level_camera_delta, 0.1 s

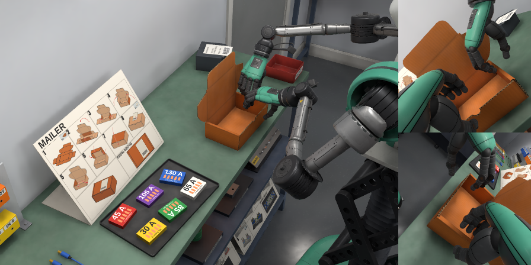R 200 1076 1482, -4 100 2, -48 0 -88, 32, tips 15 24 124, 21 72 125, 4 71 125, -13 71 122, -28 72 109. L 201 1052 1349, -32 93 18, 71 36 -61, 54, tips 15 -13 124, 21 -80 125, 4 -83 125, -13 -81 121, -28 -83 109. Base. Camera 2043, 0 65 76, 100 1 0

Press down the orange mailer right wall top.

R506496508499500498499t500500500i500498500m500500500r500500500l500500500 L458492456494524496499t500500500i500500500m500502501r500500500l500500500 B500500500
